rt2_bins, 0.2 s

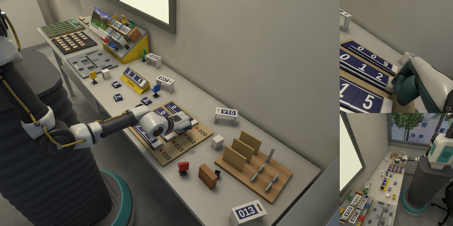R 493 -305 41, 35 7 -93, 94 -4 35, 0, tips 21 43 81, 18 45 124, 6 44 74, -10 40 66, -22 39 60. Base. Camera 27 -802 754, 46 57 -68, 77 -64 -1

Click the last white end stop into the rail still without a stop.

0 128 127 122 128 128 128 255 128 128 128 128 128 128 128 128 128 128 128 128 128 128 128 128 128 128
